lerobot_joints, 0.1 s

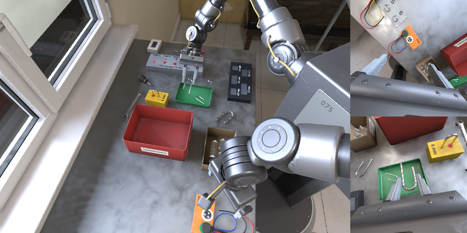R joints 20 118 -81 114 5 33 -125, 269 -557 76, 44 49 -75, 75 -66 0, 38. L joints 144 -9 -132 100 -29 45 -156, 457 -18 258, 0 0 -100, 0 -100 0, 110. Torso joints 651. Camera 623 72 846, -22 -51 -83, -90 44 -4
{"right_j1.pos": 19.6, "right_j2.pos": 117.9, "right_j3.pos": -80.6, "right_j4.pos": 114.0, "right_j5.pos": 5.1, "right_j6.pos": 32.6, "right_j7.pos": -125.1, "right_grip.pos": 35, "left_j1.pos": 144.3, "left_j2.pos": -9.4, "left_j3.pos": -131.8, "left_j4.pos": 100.1, "left_j5.pos": -29.2, "left_j6.pos": 44.6, "left_j7.pos": -156.0, "left_grip.pos": 100, "t1.pos": 650.9}

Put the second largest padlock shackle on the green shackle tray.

{"right_j1.pos": 19.5, "right_j2.pos": 117.2, "right_j3.pos": -80.6, "right_j4.pos": 113.6, "right_j5.pos": 5.1, "right_j6.pos": 33.4, "right_j7.pos": -125.7, "right_grip.pos": 0, "left_j1.pos": 144.3, "left_j2.pos": -9.3, "left_j3.pos": -131.9, "left_j4.pos": 100.1, "left_j5.pos": -29.1, "left_j6.pos": 44.6, "left_j7.pos": -156.0, "left_grip.pos": 100, "t1.pos": 650.9}
